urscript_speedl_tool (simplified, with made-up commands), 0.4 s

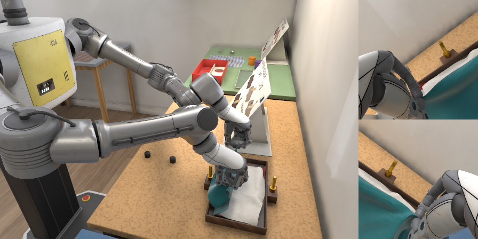R 125 520 522, 3 100 -1, 96 -3 -29, 0, tips 19 43 122, 20 58 122, 7 48 68, -11 47 60. L 179 520 704, 3 100 -2, -95 3 30, 0, tips 19 -44 122, 21 -59 123, 7 -49 67, -11 -47 60. Base. Camera 627, -1 50 87, 100 3 0

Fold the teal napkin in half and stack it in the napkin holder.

right: speedl(in_tool([-0.002, 0.104, 0.090, 0.00, 0.00, 0.00]), a=5)
right: rq_move(255)
right: set_thumb([0.000, 0.000, 0.000])
right: set_index([0.000, 0.000, 0.000])
right: set_middle([0.000, 0.000, 0.000])
right: set_ring([0.000, 0.000, 0.000])
left: speedl(in_tool([0.000, -0.105, 0.089, 0.00, 0.00, 0.00]), a=5)
left: rq_move(255)
left: set_thumb([0.000, 0.000, 0.000])
left: set_index([0.000, 0.000, 0.000])
left: set_middle([0.000, 0.000, 0.000])
left: set_ring([0.000, 0.000, 0.000])
set_base([0.000, 0.000, 0.000])
